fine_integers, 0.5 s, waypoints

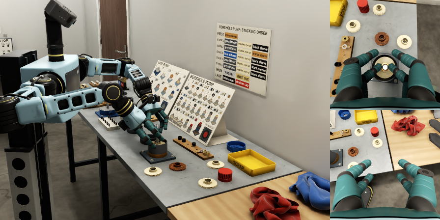R 476 -330 240, 60 22 -77, 34 -94 0, 56, tips 19 -36 131, 19 36 131, -19 36 131, -19 -36 131. L 470 31 134, 37 -53 -77, -82 -58 0, 27, tips 19 22 131, 19 -22 131, -19 -15 131, -19 15 131. Base. Camera 572 -1493 708, -5 95 -30, 100 5 0
47628,-32988,24000,-28031,-4875,-10170,5649,1858,-3648,13077,1857,3620,13110,-1857,3601,13108,-1857,-3637,13115,46955,3126,13447,23855,-12361,8627,2701,1857,2169,13130,1857,-2152,13129,-1857,-1451,13092,-1857,1528,13103,0,0,0

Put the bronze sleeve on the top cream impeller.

47626,-32999,24000,-28038,-4882,-10176,5700,1858,-3668,13079,1857,3694,13084,-1857,3694,13086,-1857,-3612,13133,46918,3168,9800,23866,-12360,8633,2744,1857,2193,13152,1857,-2185,13137,-1857,-23,12494,-1857,67,12606,-13,19,0
